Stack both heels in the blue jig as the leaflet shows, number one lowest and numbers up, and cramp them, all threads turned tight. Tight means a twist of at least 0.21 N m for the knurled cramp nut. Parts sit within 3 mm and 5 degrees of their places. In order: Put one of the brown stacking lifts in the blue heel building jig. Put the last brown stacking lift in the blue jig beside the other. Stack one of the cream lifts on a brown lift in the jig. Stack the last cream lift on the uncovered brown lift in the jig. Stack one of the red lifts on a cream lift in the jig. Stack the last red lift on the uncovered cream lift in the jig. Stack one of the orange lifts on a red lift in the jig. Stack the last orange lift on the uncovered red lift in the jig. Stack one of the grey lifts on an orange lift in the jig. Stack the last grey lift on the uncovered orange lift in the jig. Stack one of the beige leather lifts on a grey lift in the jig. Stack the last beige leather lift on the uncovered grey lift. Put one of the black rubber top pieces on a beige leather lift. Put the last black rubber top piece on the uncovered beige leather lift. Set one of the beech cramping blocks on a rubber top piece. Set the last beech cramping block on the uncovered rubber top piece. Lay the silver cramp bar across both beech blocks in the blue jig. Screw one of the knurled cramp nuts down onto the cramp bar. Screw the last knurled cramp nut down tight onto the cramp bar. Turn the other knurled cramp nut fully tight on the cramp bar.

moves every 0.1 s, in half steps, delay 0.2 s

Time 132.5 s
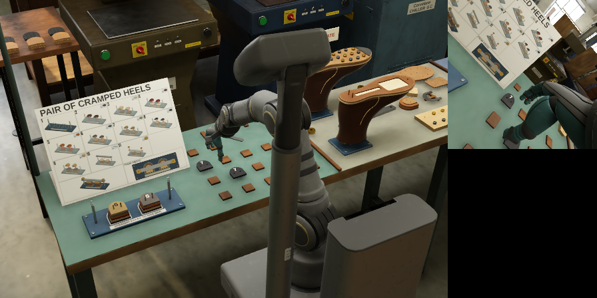C535 R492750598500600500455500589060t512503604i518576606m503576605e533666513

R614520563
R612532563
R608544560
R605554557
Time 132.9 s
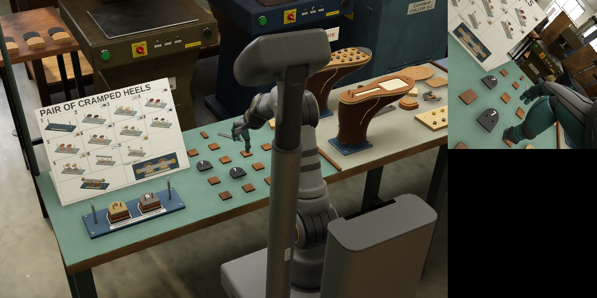C535 R513753610500600500455500589060t512503604i518576606m503576605e538669521

R598562553
R589562548
R569556537
R549544527
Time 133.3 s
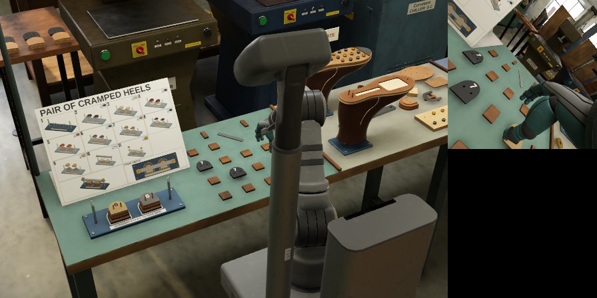C535 R531763620500600500455500589060t512503604i518576606m503576605e545676533

R527530515
R513520507
hold
R502504501
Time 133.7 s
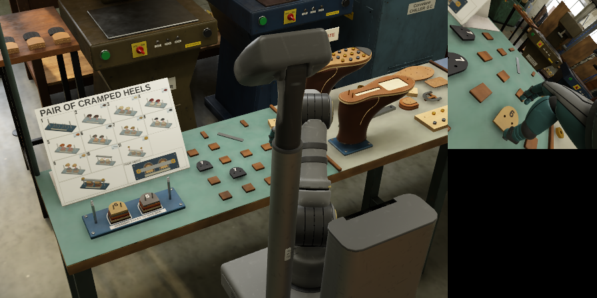C535 R539770624500600500455500589060t512503604i518576606m503576605e549680538

hold
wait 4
R498500499
hold
hold
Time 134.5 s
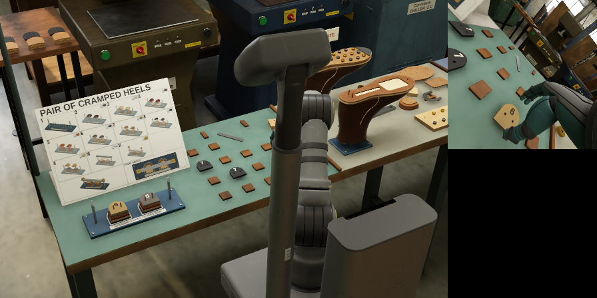C535 R540771624500600500455500589060t512503604i518576606m503576605e549680538

hold
R500514500t500502500i500498500m500498500
R501530498498502499500t501506500i500497500
R501538498t500502500i500499500
R500534500t500507500i500497500m500497500
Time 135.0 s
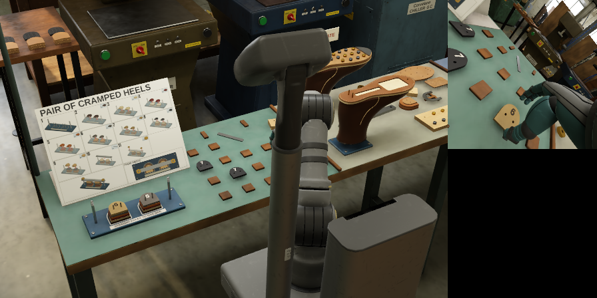C535 R539772624500600500455500589058t512504604i518575606m503575605e550681539

R500520500t500498500i500500499m500499500
Rt500498500i500500499
Ri500501500m500501500
hold
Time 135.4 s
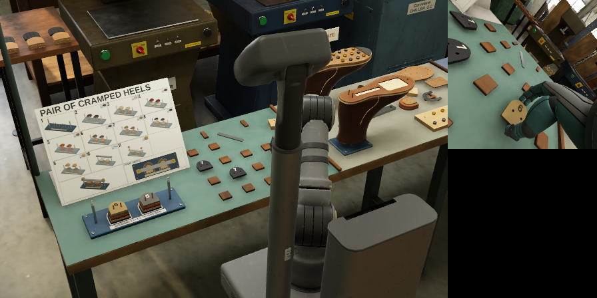C535 R539778624500600499456501590052t513508605i518572605m503573605e551683540

hold
R500500500t500505500i500494500m500495500
R499502502i500495500
Rt500505500i500495500m500495500
R500500500t500501500i500499500m500499500
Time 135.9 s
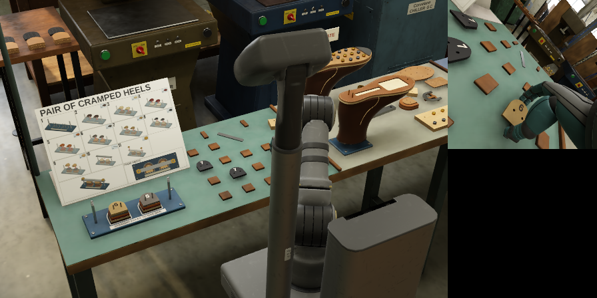C535 R539778624500600499456501590051t513507605i518571605m503571605e551683540

R500492500t500508500i500495500m500498500
R497480497t501519498i500488499m500494499
R484464492t502528494i499482497m500491498
R468448481t502526494
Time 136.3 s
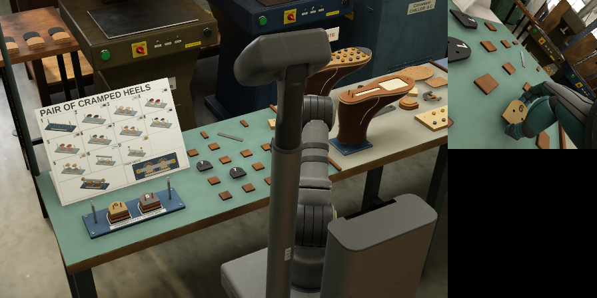C535 R539777624500600499456501590045t513511605i518568605m503568605e550683540

R442436468t502524495i499483497m500490498
R424428457t501519496i500486498m501492499
R410426449t501514497i500489498m501494499
R405426446500500500500t500510498i500492499m501495499
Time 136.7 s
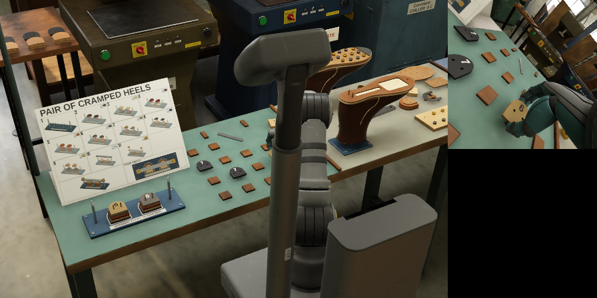C535 R532768620500600500456500590042t513512605i518567605m503568605e545675533

R399434442t500508499i499494499m500496499
R394442441t500507500i499496500m500497500
R390456438
R386470437t501510499i500494499
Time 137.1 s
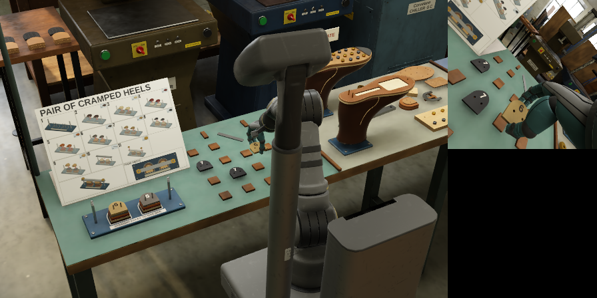C535 R515756610500600500456500590043t512511604i518566605m503567605e537668520

R384484436t501513498i500492499m500496499
R384492436
R383496434t501512499
R383498434t501511499i499493499
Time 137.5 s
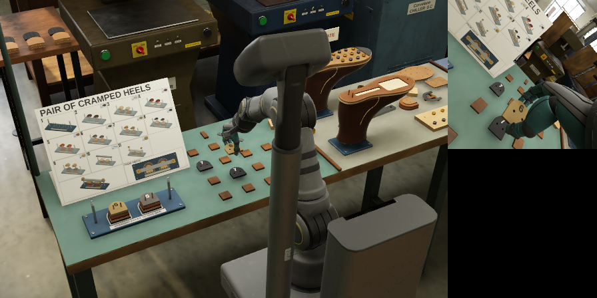C535 R495751599500600500456500590043t513511604i518567605m503567605e531666512

R383500434e446506463
R383500434e442510462
R381498433t501511499e442514462
R381500433e443518464
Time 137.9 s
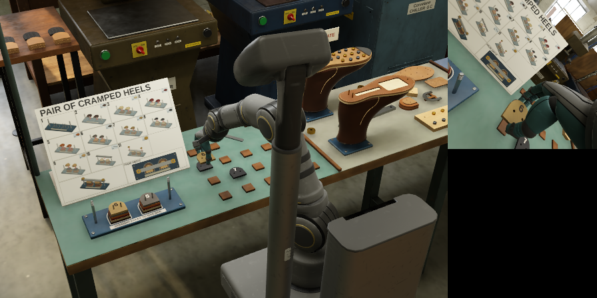C535 R474750587500600500456500590043t513511604i518567605m503567605e522667505

R383502434e443524466
R385508434e440528468
R395524441e439536472
R410542449e440540478
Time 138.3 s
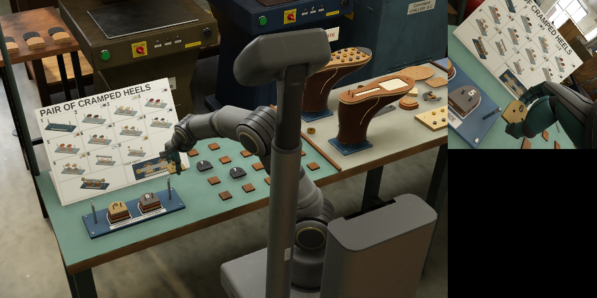C535 R453751575500600500456500590043t513511605i518567605m503567605e512671499

R442554468e452536487
R471554484e466528495
R493542496e479518501
R500526500e489510501
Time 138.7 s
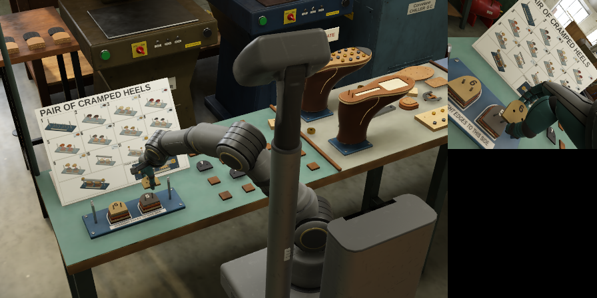C535 R438758567500600500456500590043t513511605i518567605m503567605e502677496

Re496504501
R502504501
hold
hold
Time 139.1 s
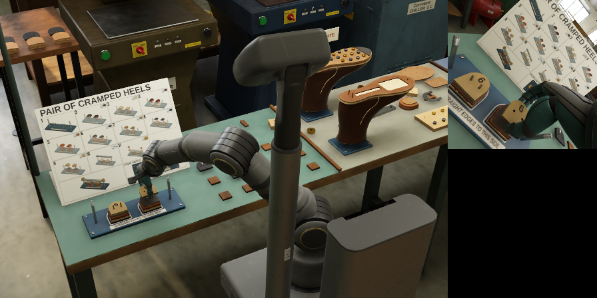C535 R437763567500600500456500590043t513511605i518567605m503567605e501678497

hold
Rt499511499
hold
R503498503
hold
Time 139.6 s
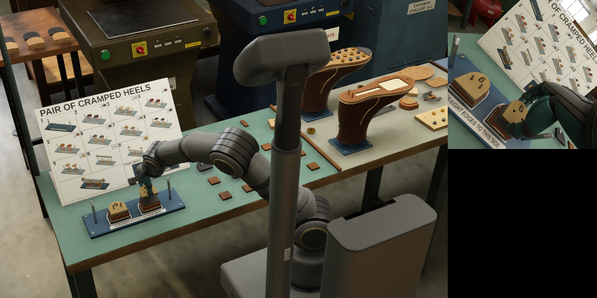C535 R437763567500600500456500590043t512511605i518566605m503567605e501678496

hold
hold
R501502502
R499504502
R499510502
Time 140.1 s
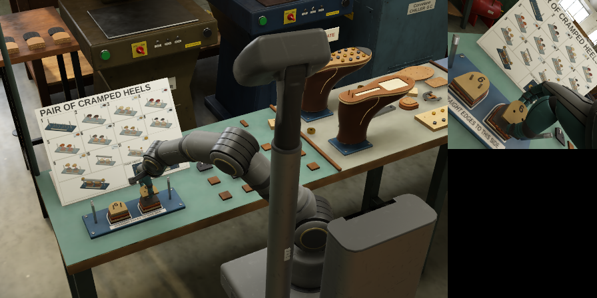C535 R438763567500600500456500590043t512511604i518566605m503567605e501678497

R500514500t502511499
hold
hold
R501500502
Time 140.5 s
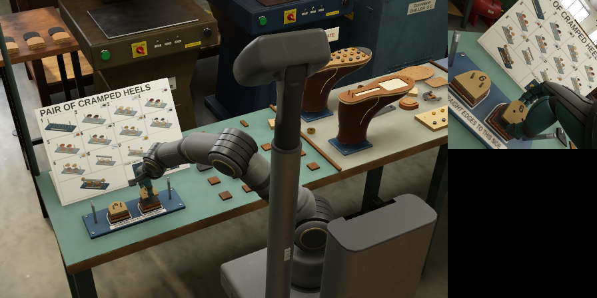C535 R437765567500600500456500590043t512511605i518566605m503567605e500679497

R501500502t500512498
hold
R502502501t500509499i500495499
R502514501t500503500i500498500m500499500
R502526501t500499500i500501500m500501500
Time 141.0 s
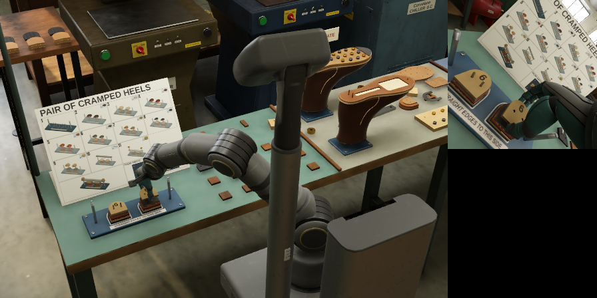C535 R437765567500600500456500590043t512511604i518567605m503567605e500679497

R501524502t500499500i500501500
Rm500501500
hold
R502500501
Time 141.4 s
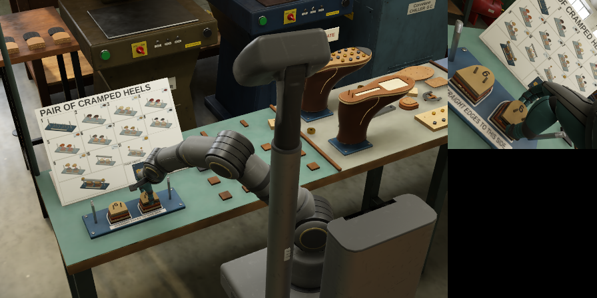C535 R437769567500600500456500590047t512509604i518568605m503568605e498681497

hold
Rt501497500i500503500m500503500
R502498501t501493500i500508500m500506500
R501494502t500494500i500507500
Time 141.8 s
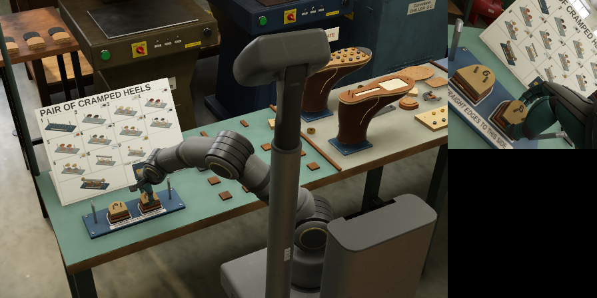C535 R437769567500600500456500590048t513508604i518569605m503569605e498681497

R501478502t500497500i500504500
R501458502
R505428505
R514410516
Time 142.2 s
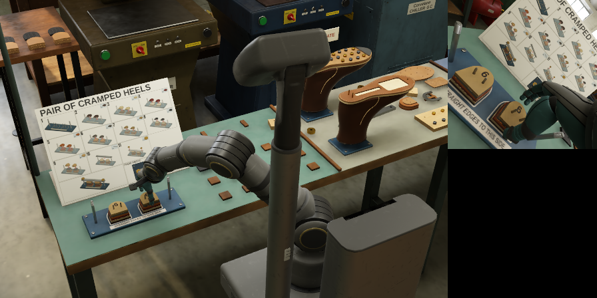C535 R437766567500600500456500590059t513503604i518575605m503574605e500680497

R536418545
R559440574
R576466595
R583484602
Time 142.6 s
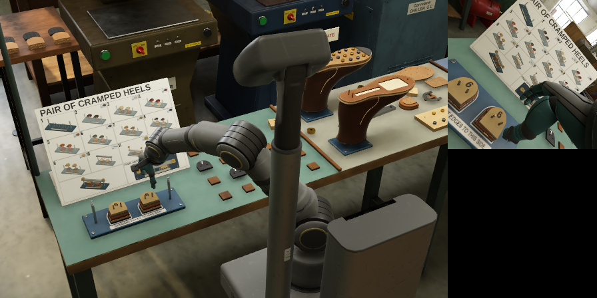C535 R442752573500600500456500590058t513503604i518575605m503575605e507674500

R584494605
R584498605
R586500605
R586504605
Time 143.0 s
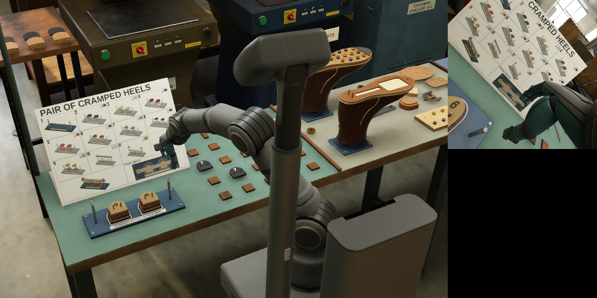C535 R457750592500600500456500590058t513503604i518575605m503575605e513673511

R583518602
R576536595
R559564574
R541584548
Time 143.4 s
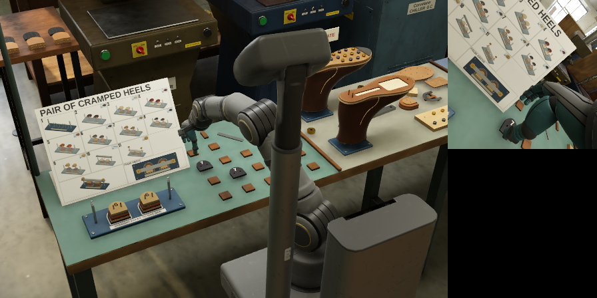C535 R471753610500600499456501590059t513503604i518575605m503575605e517676523

R522586525
R510570511
R503546503
R500526500
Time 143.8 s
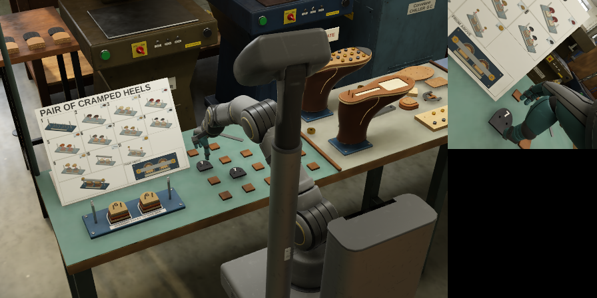C535 R477767616500600499456501590059t513503604i518575605m503575605e518682531

R500512500
hold
hold
hold
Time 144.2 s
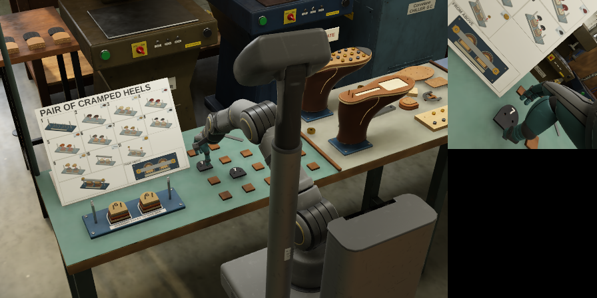C535 R477771616500600500456500590059t513503604i518575605m503575605e518684533

hold
hold
hold
R501500498
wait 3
R502514499t500504500i500497500m501499500
R502530499t500510500i500494500m501497500
R502538499t500504500i500497500m500499500
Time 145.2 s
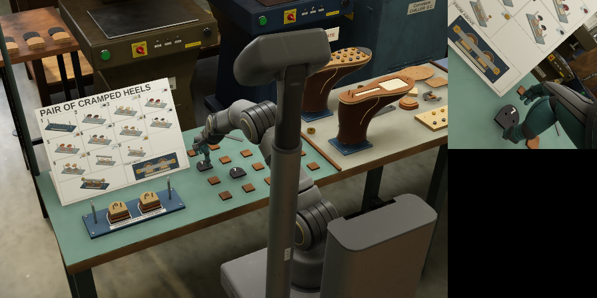C535 R477772616500600500456500590058t513504604i518575605m503574605e518684533

R502532501t500499500i500500501m500499500
R502520501i500502500
R502510501502500501500
hold
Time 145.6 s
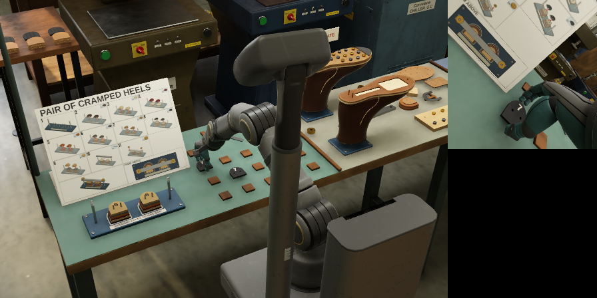C535 R477778616500600500456500590053t513507604i518572606m503573605e517686535

hold
R500498500
Rt500503500i500497500m500497500
Rt500506500i500494500m500495500
R500500500m500495500
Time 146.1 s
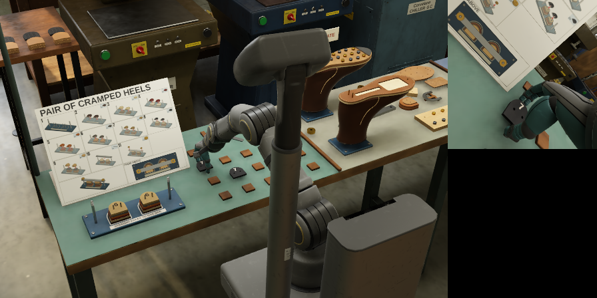C535 R477778616500600500456500590053t513506604i518572605m504572605e517686535

Rt500505500i500495500m500495500
Rt500504500i500498500m500499500
R502492501t501513498i500492499m500496499
R502482501t502524495i499485497m500493498
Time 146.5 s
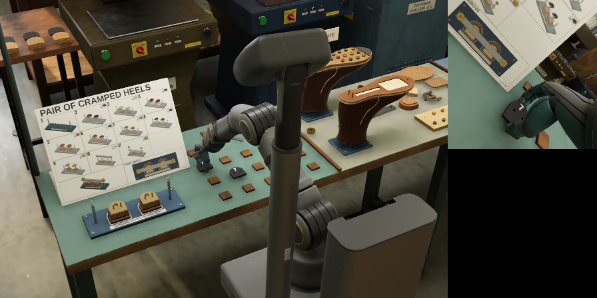C535 R477778616500600500456500590044t513511604i518567605m504567605e517686535

R502462501t502527494i499483497m500491498
R500442500t501525494i499482497m500490498
R497414497t501520496i500485498m500492499
R490398489t501516497i500489498m500494499
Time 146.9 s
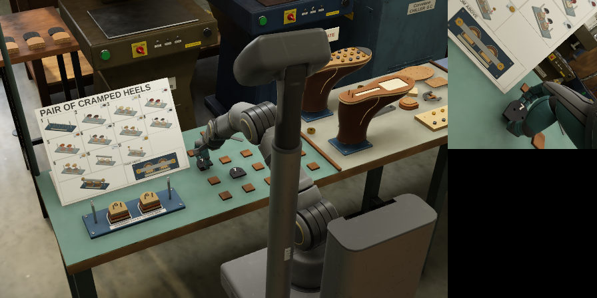C535 R477772616500600501456499590039t513514604i518566605m503566605e518684533

R470396471t501511498i500492499m501496499
R453408452t500508499i499494500m501497500
R431436432t500506500i499496500m501498500
R420464421t500505500i499496500
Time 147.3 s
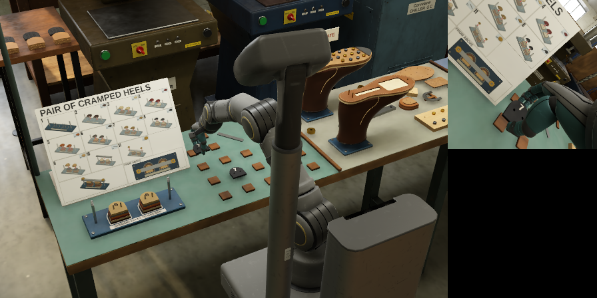C535 R472755611500600501456499590040t513513604i518566605m504566605e518677524

R413486415t500504499i500497499m500498499
R411494413t500505499
R412498411t501507499i500496499
R412500411t501512499i499493500m500497500
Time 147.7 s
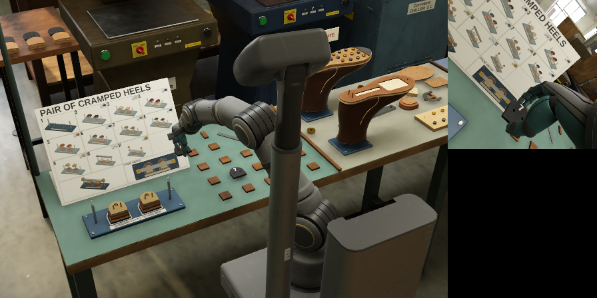C535 R457750597500600501456499590042t513512604i518566605m504566605e512674514

R409500412t501517497i499490498m500495499
R409500412t501518497i499489498m500494499
R411498413t501516497i500489498
R411500413t501513498i500491499m500495499
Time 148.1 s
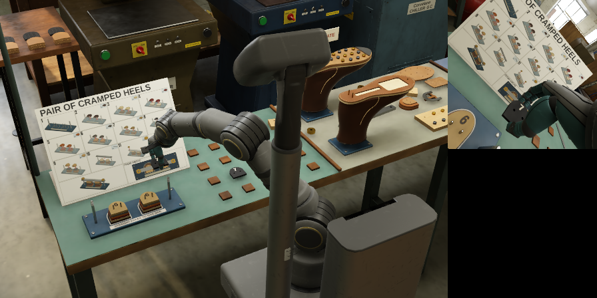C535 R441750580500600500456500590040t513513604i518566605m503566605e505676505

R411502413t501512498i500492499
R413510415t501510499i499493500m500496500
R423528424
R438548438t500509499i499493499m501497499
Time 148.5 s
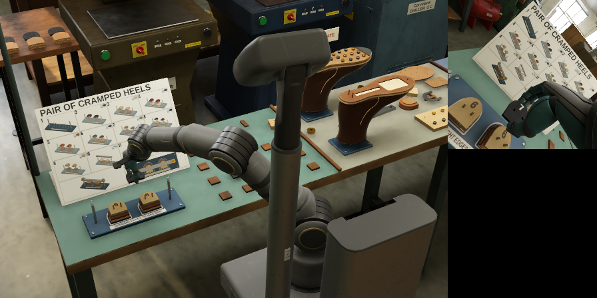C535 R425751565500600500456500590040t513513604i518566605m503566605e499681497

R463556461t500509499i500494499
R484552483t500507499i500495499m501498499
R497538497m500498500
R501522502t500509499i500494499m500497500
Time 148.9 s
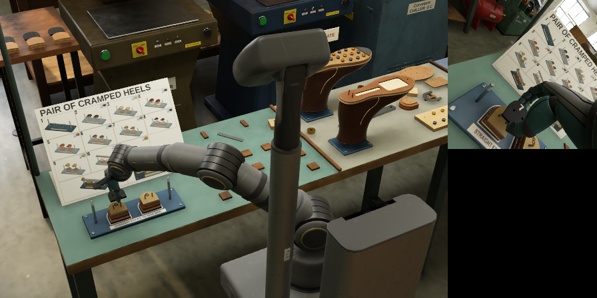C535 R416760556500600500456500590041t513512604i518566605m504566605e493687494

R501510502t500512498i500493499
Rm500496499
R502500501i499493499
Rt501511499
